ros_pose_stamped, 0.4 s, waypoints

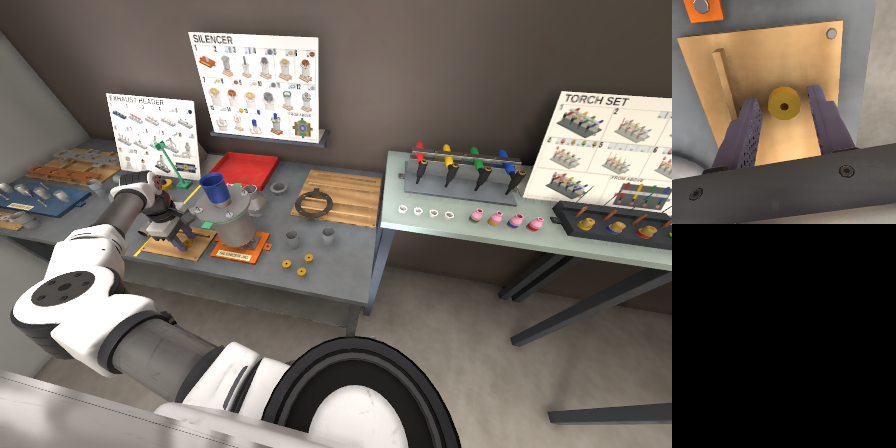R 583 564 30, 0 0 -100, -99 -13 1, 40. Base. Head 11 49. Camera 247 16 610, 65 13 -75, 20 -98 0
pose: {position: {x: 0.5828, y: 0.5641, z: 0.0297}, orientation: {x: 0.752, y: -0.659, z: -0.001, w: 0.002}}
gripper: {position: 0.0399}
base: {forward: 0.0000, left: 0.0000, turn_left: 0.000}
head: {pan: 0.199, tilt: 0.848}

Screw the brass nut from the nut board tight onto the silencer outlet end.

pose: {position: {x: 0.5827, y: 0.5641, z: 0.0292}, orientation: {x: 0.752, y: -0.659, z: -0.001, w: 0.002}}
gripper: {position: 0.0000}
head: {pan: 0.198, tilt: 0.848}
